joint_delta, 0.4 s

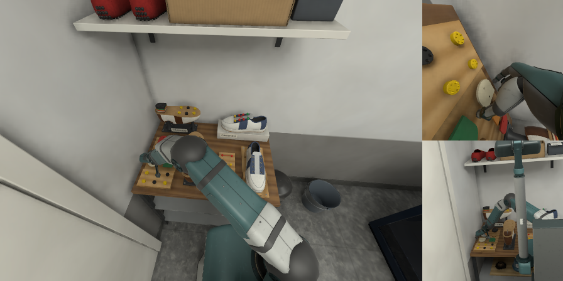R joints -53 63 79 -8 -42, 495 560 26, 48 -4 -88, 8 100 0, 52, tips 15 1 124, 15 92 125, 6 44 74. Torso joints 652. Base. Head 5 50. Camera 17 180 813, 64 6 -77, 9 -100 0

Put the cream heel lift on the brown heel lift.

R500508497495500495t500506500i500494500m500500500 B500500500 E500500
